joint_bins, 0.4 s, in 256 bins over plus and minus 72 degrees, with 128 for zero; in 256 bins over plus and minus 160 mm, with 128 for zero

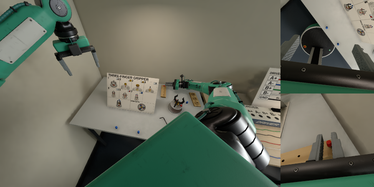R joints 31 68 -67 42 13 64 -124, 571 -688 61, 80 54 -26, 56 -83 0, 17. L joints 95 6 -66 79 91 -115 75, 579 -50 469, 0 0 -100, 0 -100 0, 110. Torso joints 716. Base. Camera 121 -49 706, 56 -38 -73, -57 -82 0

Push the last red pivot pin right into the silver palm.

128 127 128 127 128 128 127 39 128 128 128 128 128 128 128 255 128 128 128 128
